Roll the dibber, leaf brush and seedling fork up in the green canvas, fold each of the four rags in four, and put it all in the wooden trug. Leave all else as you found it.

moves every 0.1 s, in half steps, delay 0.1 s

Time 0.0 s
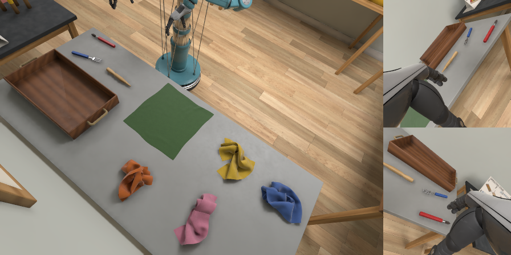C561 R421689548500600500420500440096t515488623i521606624m504606625e408640630 L500693512500600500580500560096t515512623i521394624m504394625e588662544

hold
B501502501
B504508503
B509516506
B514524509
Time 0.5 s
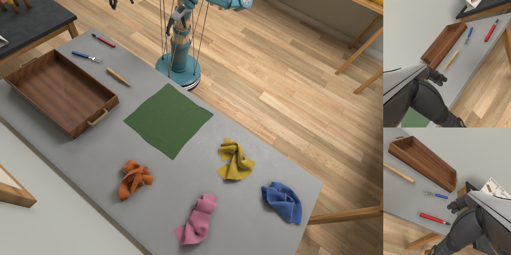C561 R422689546500600500421500439096t515488623i521606624m504606625e409640628 L501693510500600500579500561096t515512623i521394624m504394625e588662543

B518531512
B521537515
B524543517
B526549519
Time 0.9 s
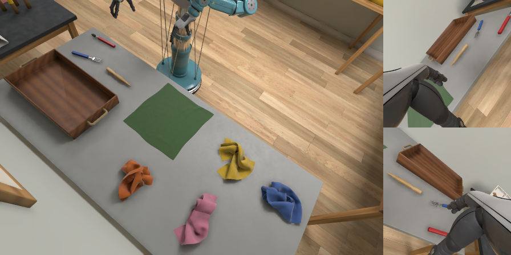C561 R427689526500600500423500436096t515488623i521606624m504606625e410640610 L507693493500600500577500564096t515512623i521394624m504394625e593662531

B529554521
B531557522
B532559523
B533560524
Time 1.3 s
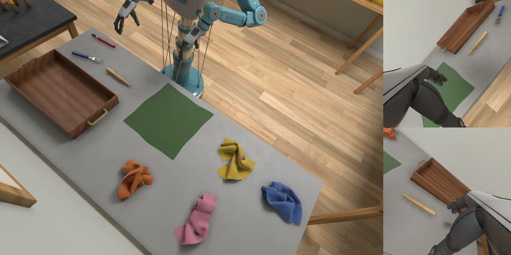C561 R438689494500600500427500431096t515488623i521606624m504606625e416640578 L520693466500600500573500569096t515512623i521394624m504394625e603662511

B533561524
B532560524
B531559523
B531556522
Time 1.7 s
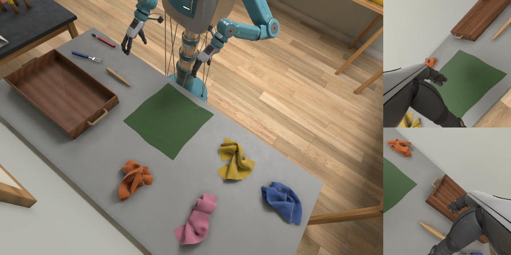C561 R453689459500600500433500426096t515488623i521606624m504606625e425640541 L537694438500600500567500574096t515512623i521394624m504394625e616662488

B529552520
B526547518
B523542516
B520536514
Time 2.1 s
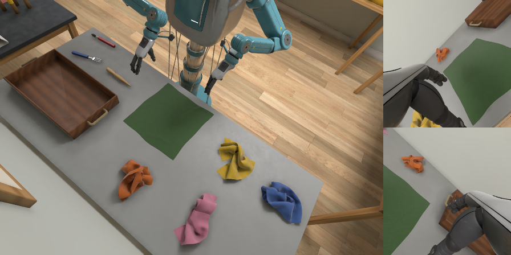C561 R467689430500600500437500422096t515488623i521606624m504606625e434640510 L552694414500600500563500578096t515512623i521394624m504394625e629662469

B516529512
B512521509
B508514506
hold
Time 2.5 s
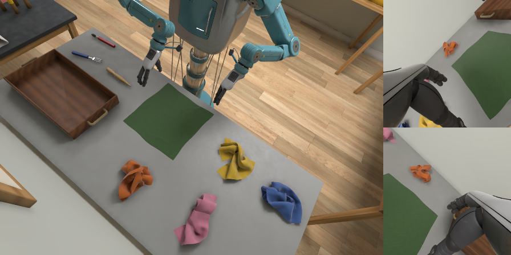C561 R476689416500600500440500420096t515488623i521606624m504606625e441640492 L561694402500600500560500580096t515512623i521394624m504394625e637662458

hold
hold
hold
hold
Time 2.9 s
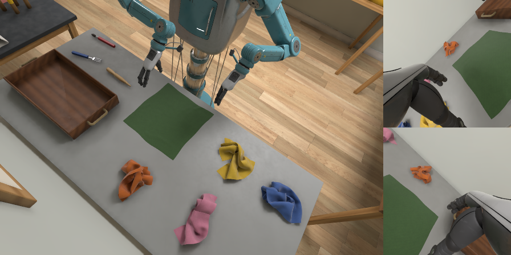C561 R476689416500600500440500420096t515488623i521606624m504606625e441640490 L561693403500600500560500580096t515512623i521394624m504394625e637662457

hold
R500506500e505522503 L500506500
R500518500e512554507 L500518500e498518500
R500536500e517580510 L500534500e499534502
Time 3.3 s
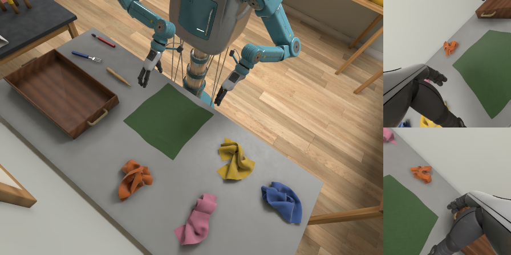C561 R476690415500600500440500420096t515488623i521606624m504606625e442642490 L562694402500600500560500580096t515512623i521394624m504394625e637662457

R500548500e519592510 L500548500e497544505
R500558500e521596511 L500558500e496548507
R500556500500500500500e519588510 L500554500e497546505
R500550500e516578507 L500552500502500500500e496544501
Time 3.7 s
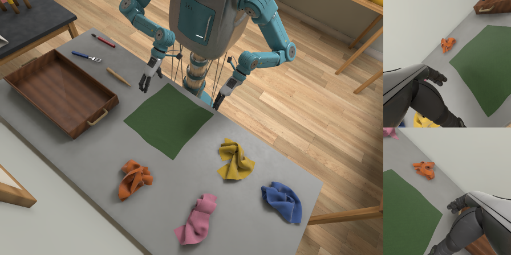C561 R476700415500600500440500420096t515488623i521606624m504606625e446660493 L562705402500600500560500580096t515512623i521394624m504394625e637670458

R500544500e513570503 L500548498e496544499
R500542500e513568501 L500546498501500498500e497542497
R500542500e513568501 L500548498501500498500e497540495
R500544500e517570502 L500552498503500497500e497540495
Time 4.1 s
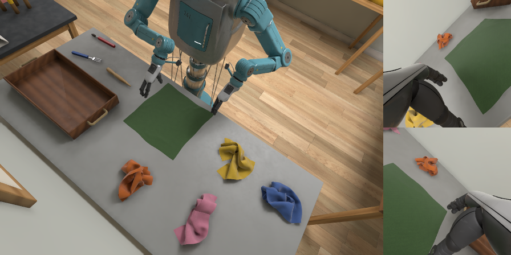C561 R476710415500600500440500420096t515488623i521606624m504606625e448675494 L562715402501600501560498580096t515512623i521394624m504394625e636680459

R500542500e519570504 L500550500e497540497
R500538500e521570501 L498546500e499540494
R500528500e522568499 L500536500502500500500e500538492
Re527550502 L500520500e498524492
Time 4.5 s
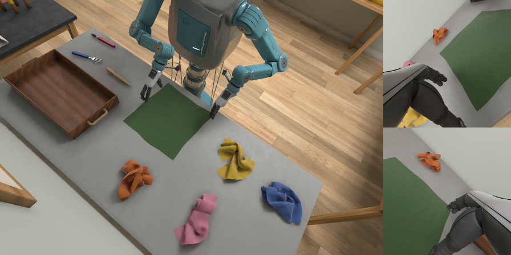C561 R476718415500600500440500420096t515488623i521606624m504606625e452690494 L561725402502600503560496580096t515512623i521394624m504394625e636688458

hold
L500500500
hold
hold
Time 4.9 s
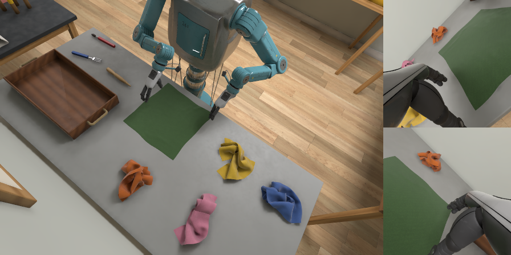C561 R476718415500600500440500420096t515488623i521606624m504606625e456696494 L561726402502600503560496580096t515512623i521394624m504394625e636691457

hold
E496502
E476514
L500500500 E447530
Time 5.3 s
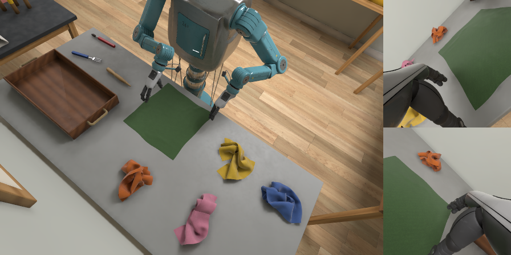C561 R476719415500600500440500420096t515488623i521606624m504606625e456696494 L561727402502600504560496580096t515512623i521394624m504394625e636691457

E422545
E415549
E430540
hold
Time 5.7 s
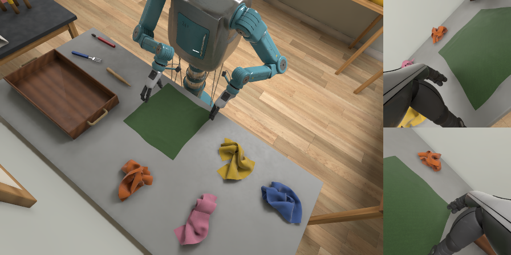C561 R476719415500600500440500420096t515488623i521606624m504606625e456696494 L561726402502600504560496580096t515512623i521394624m504394625e636691457

hold
hold
hold
hold
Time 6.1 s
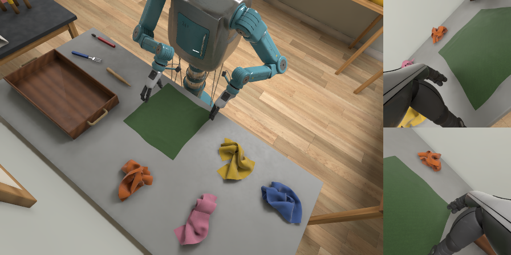C561 R476719415500600500440500420096t515488623i521606624m504606625e456696494 L561727402502600504560496580096t515512623i521394624m504394625e636691457

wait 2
R481500515500498500500t500505501i500495501m500495500
R462500529t500510501i500490501m500489500
R448502537500496500500t500510501i500488501m500488500
R445502540500496500500t500512500i500488500m500488500
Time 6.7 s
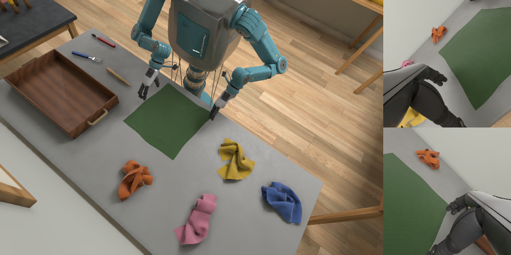C561 R471719419500600500441500419089t515495624i521598626m504599625e453697497 L561726402502600504560496580096t515512623i521394624m504394625e636691457

R438502545500496500500t500512500i500489500m500488500
R434502548500496500500t500512500i500489500m500488500
R429504552500494500500t500513500i500489500m500488500
R426504554500494500500t500505500i500498500m500499500
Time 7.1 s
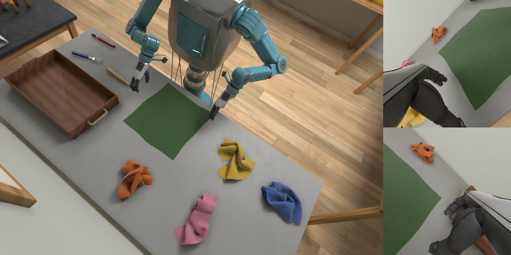C561 R458719428500600500444500417061t515508624i521584626m504585625e444698509 L561727402502600504560496580096t515512623i521394624m504394625e636691457

R423504557500494500500t501517498i500490499m500495499
R419504559501494502500t500501500i500496500m500496500
R416506562501494502500t500502500m500495500
R413506564500494500500t500506500i500494500m500497500e454468591
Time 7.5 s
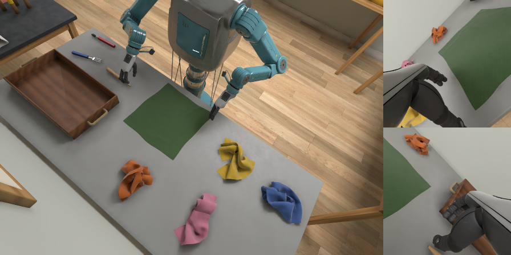C561 R441720440499600500447499415043t516519624i521576625m504578625e434697525 L561727402502600504560496580096t515512623i521394624m504394625e636691457

R411508565500494500500t500499500i500501500m500499500e456460594
R409508565500492500500e465454592
R409508565500492500500
R407508566500492500500
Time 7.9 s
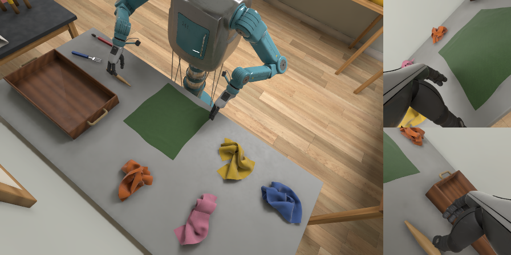C561 R423721454499600500452499412043t515518624i521576625m504577625e425689544 L561726402502600504560496580096t515512623i521394624m504394625e636691457

R407510566500492500500
R407510563500490500500
R409512562500490500500
R411514561500490500500
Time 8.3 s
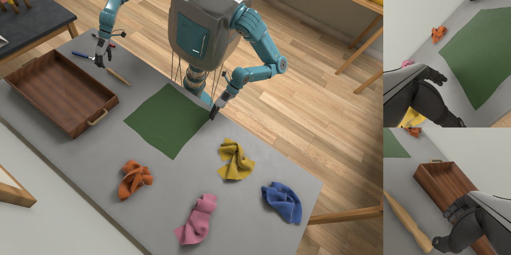C561 R403724467499600500458499409045t515517624i521577625m504577625e421678560 L561727402502600504560496580096t515512623i521394624m504394625e636691457

R411516558500490500500
R414516556500492500500
R417518553500492500500
R421518551500492500500
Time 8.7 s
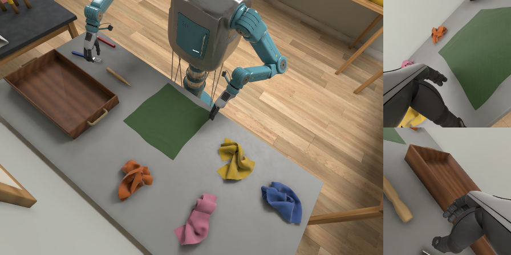C561 R385727479500600500464499407045t515517624i521577625m504577625e419668568 L561727402502600504560496580096t515512623i521394624m504394625e636691457

R425516547500492500500
R430516544501492502500
R436516539501492502500
R441514535501494502500
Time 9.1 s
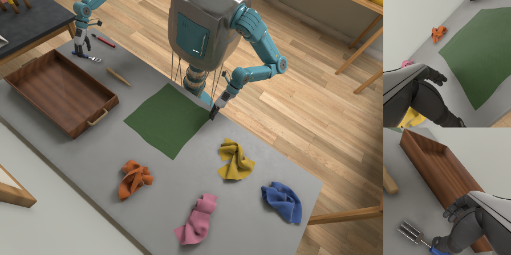C561 R370730488500600500470500405045t515517624i521577625m504577625e419668567 L561727402502600504560496580096t515512623i521394624m504394625e636691457

R446514534500494500500
R452514529500494500500
R472508516
R491502504
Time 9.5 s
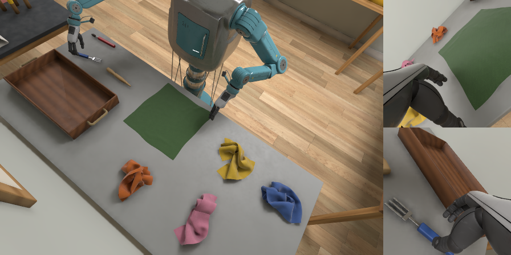C561 R359733495500600499474499403045t515517624i521577625m504577625e418671562 L561727402502600504560496580096t515512623i521394624m504394625e636691457

hold
hold
R501512502t500502500i500497500m500497500
R502526503t500505500i500495500m500495500
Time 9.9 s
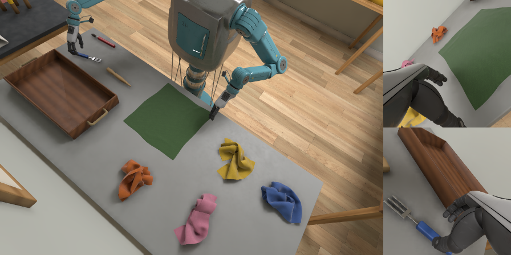C561 R359733495500600499474499403045t515517624i521577625m504577625e418672561 L561727402502600504560496580096t515512623i521394624m504394625e636691457

R502536503i500495500
R502538503503500500500i500495500m500495500
R502536503t500503500
R502532503m500499500
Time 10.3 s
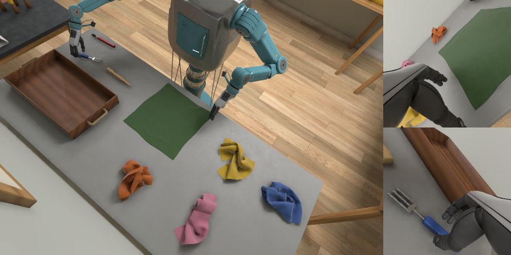C561 R359740496500600501474500403035t515522624i521571625m504571625e419675559 L561727402502600504560496580096t515512623i521394624m504394625e636691457

R500518503t501513498i500491498m500496499
Rt500499500i500499500m499500500
Rt500508498i500494498m500496499
R500502500t499496501i500504501m500501501
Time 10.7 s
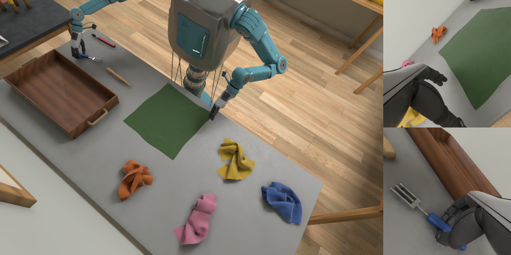C561 R359743496500600500474500403025t516528623i521565624m504569625e420677558 L561727402502600504560496580096t515512623i521394624m504394625e636691457

Rt499497501i500505501
Rt499500502i500500502m500497501
Rt500503501i500497501m500496501
Rt500505500m500495500
R501504502t500507500i500493500m500494500
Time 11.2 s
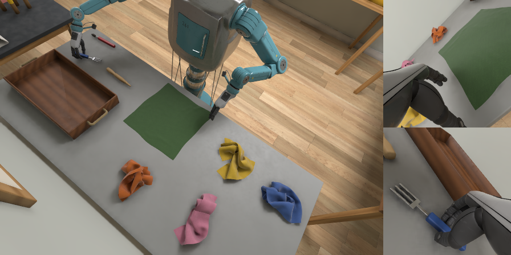C561 R359743496499600500474500403024t515527625i521566626m504566626e420676558 L562727402502600504560496580096t515512623i521394624m504394625e636691457

Ri500493499m500494499
Rt500505500i500492500m500494500
Rt500502499i500497499m500499499
Rt500508497i500494498m500497498
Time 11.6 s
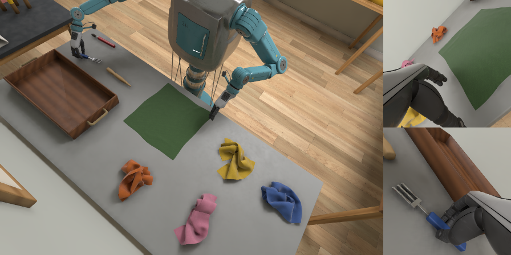C561 R359743496499600500474500403015t515532625i521562626m504561626e420676558 L562727402502600504560496580096t515512623i521394624m504394625e636691457

Rt501515495i499491496m500496497
Rt502518494i499489496m500495498
hold
hold
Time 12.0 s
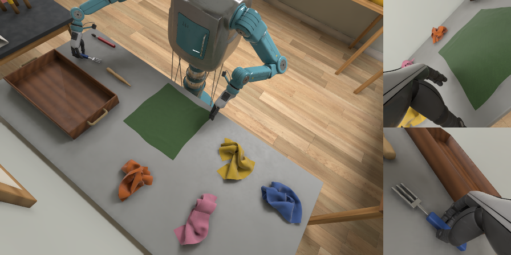C561 R359743496499600500474500403013t515533624i521561625m504561625e420676558 L562727402502600504560496580096t515512623i521394624m504394625e636691457

R507482500m501494498
R516460498500502500500
R524448495
R527452492499502498500
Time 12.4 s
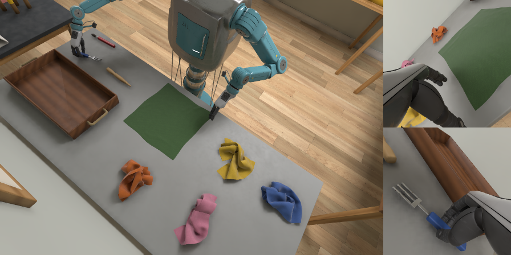C561 R361739496499600501473500404013t515533624i521561625m504561625e420674561 L561727402502600504560496580096t515512623i521394624m504394625e636691457

R529464488499504498500
R533476484
R541486481499504498500
R546488478500504500500
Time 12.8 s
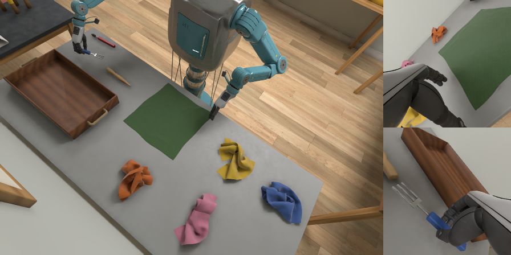C561 R367732493500600500471500404013t515533624i521561625m505561625e420669568 L561727402502600504560496580096t515512623i521394624m504394625e636691457

R552490473500504500500e498478514
R558490468500504497500e497480510
R564488461499506498500e499490506
R568490458
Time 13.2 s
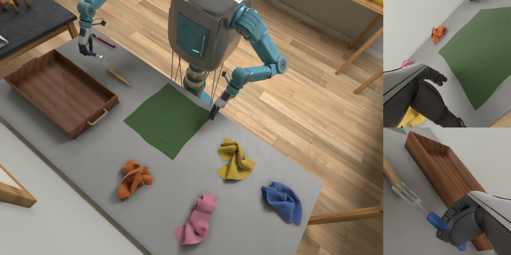C561 R378730488500600500468500405013t515533624i521561625m505561625e419664571 L561727402502600504560496580096t515512623i521394624m504394625e636691457

R576492454500506500500
R581492451
R585490447499506498500
R589492445499506498500
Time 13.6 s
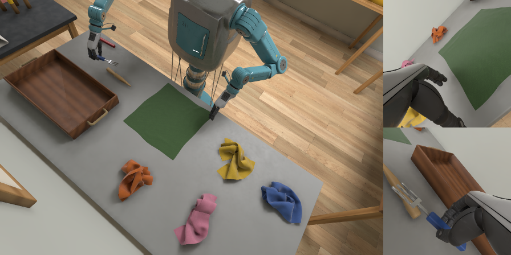C561 R393728479500600500465500406013t515533624i521561625m505561625e420667570 L561727402502600504560496580096t515512623i521394624m504394625e636691457

R591494441500506500500
R592496439500506500500
R591496438500506500500
R591498438500506500500
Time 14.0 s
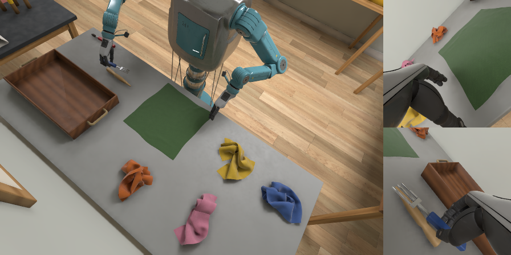C561 R412726467500600500460500408013t515533624i521561625m505561625e422678562 L561727402502600504560496580096t515512623i521394624m504394625e636691457

R588498437500506500500
R587498439500506500500
R585500437500506500500
R587500436500506500500
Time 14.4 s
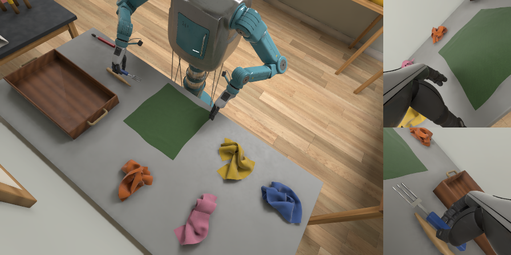C561 R430726454500600500456500410013t515533624i521561625m505561625e427691547 L561727402502600504560496580096t515512623i521394624m504394625e636691457

R587502436500506500500
R589504435500506500500
R589504435500508500500e552524410
R589504435500508500500e553518411
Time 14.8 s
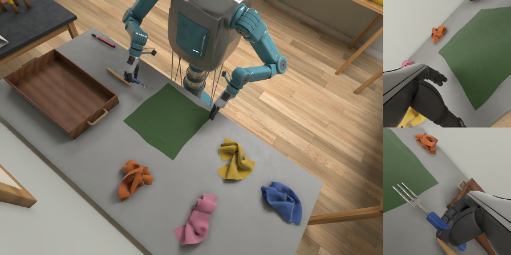C561 R449726441500600500452500412013t515533624i521561625m505561625e437700529 L561727402502600504560496580096t515512623i521394624m504394625e636691457

R587506436500506500500e558512418
R584508438500504500500e561510425
R579508442500506500500e560504431
R576508444499506498500e558500438
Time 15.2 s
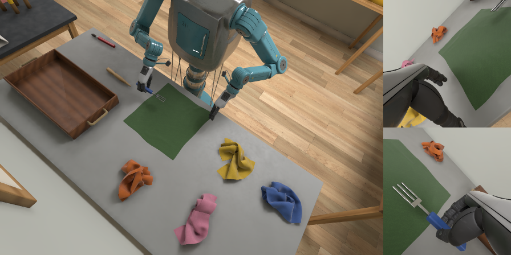C561 R467728428500600501448501415013t515533624i521561625m505561625e449703511 L561726402502600504560496580096t515512623i521394624m504394625e636691457

R571510448499506498500e556496445
R565510453498504501500e552490450
R557510456498504501500e535480450
R552510463499504498500e518472451
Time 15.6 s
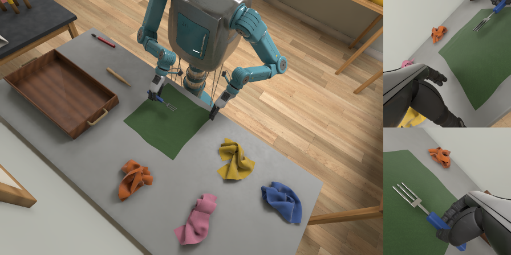C561 R481730417500600501444500417013t515533624i521561625m505561625e461702499 L561726402502600504560496580096t515512623i521394624m504394625e636691457

R546510468499506498500e512470456
R538510471e514472459
R533514474500502500500e513476467
R529518478e511478471
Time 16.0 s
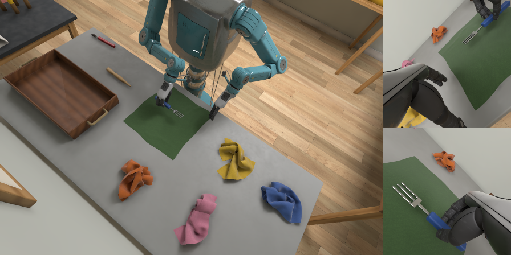C561 R491732410500600500441500419013t515533624i521561625m505561625e465696490 L561726402502600504560496580096t515512623i521394624m504394625e636691457

R525522481e507480477
R521524484e506482478
R517524487e504482482
R516522491e505482484
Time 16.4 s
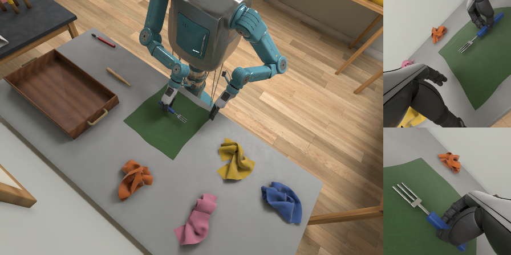C561 R497737406500600500441500419013t515533624i521561625m505561625e467692484 L561727402502600504560496580096t515512623i521394624m504394625e636691457

R510512493e503488490
R503504498
hold
hold
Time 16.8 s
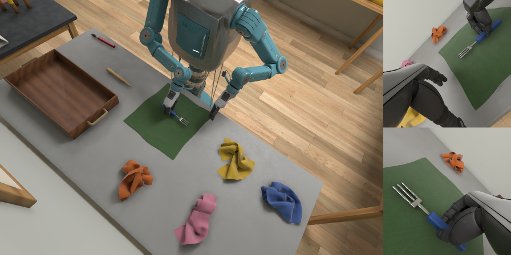C561 R499740404500600500441500419013t515533624i521561625m505561625e468689482 L561727402502600504560496580096t515512623i521394624m504394625e636691457

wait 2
R500504500
R500510500e496496498
R500512500500498500500e495494496
R500512500e493494498
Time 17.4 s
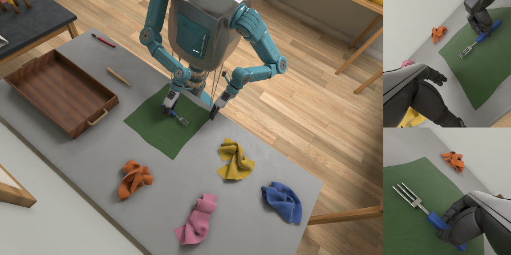C561 R499740404500600500441500419013t515533624i521561625m505561625e467689482 L561727402502600504560496580096t515512623i521394624m504394625e636691457

R500512500500498500500e496496498
R500508500e496498498
Re497498500
R500500500
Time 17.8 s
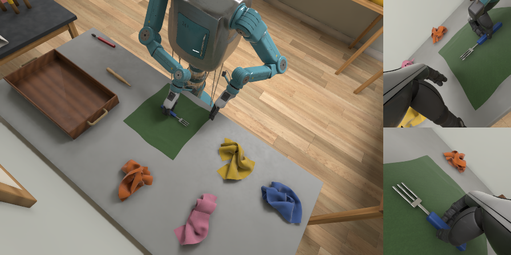C561 R499743404500600500442500418013t515533624i521561625m505561625e467688481 L561727402502600504560496580096t515512623i521394624m504394625e636691457

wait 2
Rt501510497i500494498m500496498
Rt500502500i500499500m500499500
Rt500499500i500501500m500501500
Rt500499500i500501500m500502500
